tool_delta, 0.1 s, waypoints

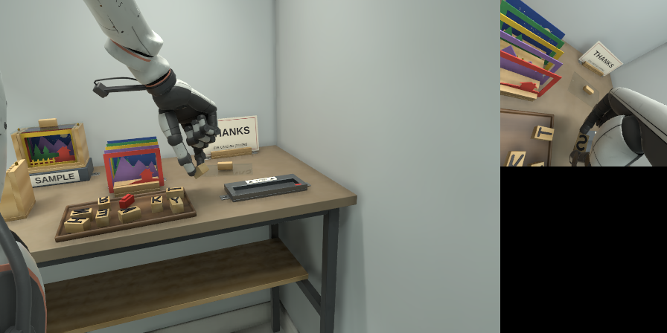R -136 238 761, 23 96 -16, 26 10 96, 19, tips 21 40 176, 22 96 177, 9 64 89, -14 61 80, -31 59 72. Camera 1125, -1 31 95, 100 4 0

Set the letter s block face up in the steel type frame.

R483507504497504489484t501512497i501487497m500499501r499500500l501500500
